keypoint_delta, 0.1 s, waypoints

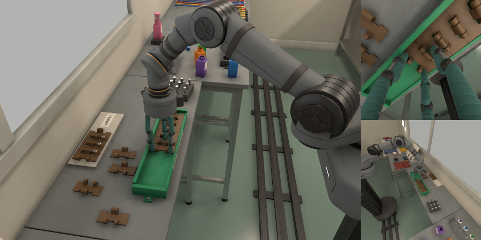R -56 683 795, 2 100 -2, 19 2 98, 56. Base. Camera 721, 0 59 81, 100 0 0

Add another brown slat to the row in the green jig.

R500492499501500506499499497 B500500500
